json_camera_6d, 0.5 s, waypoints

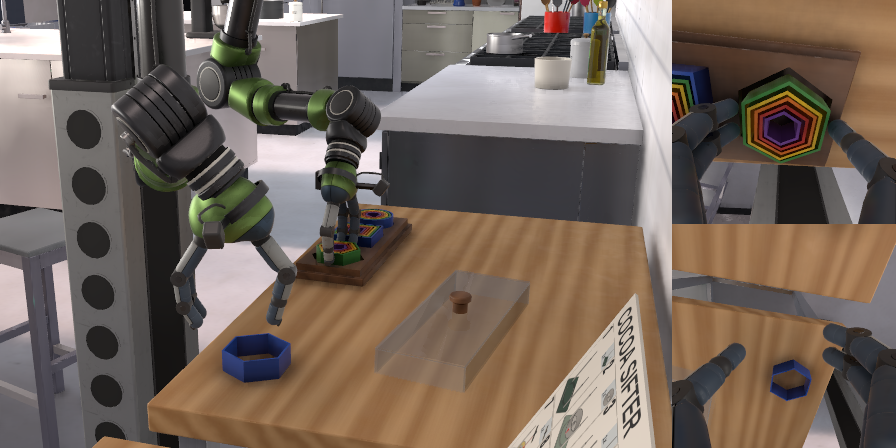R -112 97 938, 0 95 30, -100 -1 3, 68, tips 0 -43 145, 12 42 147, -12 42 147. L 4 40 1468, -2 95 30, -32 28 -90, 79, tips 0 49 145, 12 -48 147, -12 -47 147. Base. Camera 1336, 0 -96 -29
{"right": {"position": [-0.112, 0.097, 0.938], "rotation": [-0.034, 0.300, -0.953, -0.999, -0.012, 0.032], "gripper": 0.068, "thumb": [0.000, -0.043, 0.145], "index": [0.012, 0.042, 0.147], "middle": [-0.012, 0.042, 0.147]}, "left": {"position": [0.004, 0.040, 1.468], "rotation": [0.947, 0.114, -0.300, -0.321, 0.283, -0.904], "gripper": 0.079, "thumb": [0.000, 0.049, 0.145], "index": [0.012, -0.048, 0.147], "middle": [-0.012, -0.047, 0.147]}, "base": [0.000, 0.000, 0.000]}

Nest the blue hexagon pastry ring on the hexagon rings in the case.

{"right": {"position": [-0.112, 0.097, 0.938], "rotation": [-0.034, 0.300, -0.953, -0.999, -0.012, 0.032], "gripper": 0.069, "thumb": [0.000, -0.044, 0.145], "index": [0.012, 0.043, 0.146], "middle": [-0.012, 0.043, 0.147]}, "left": {"position": [0.002, 0.014, 1.451], "rotation": [0.941, 0.120, -0.316, -0.338, 0.282, -0.898], "gripper": 0.081, "thumb": [0.000, 0.050, 0.145], "index": [0.012, -0.049, 0.147], "middle": [-0.012, -0.047, 0.147]}, "base": [0.000, 0.000, 0.000]}
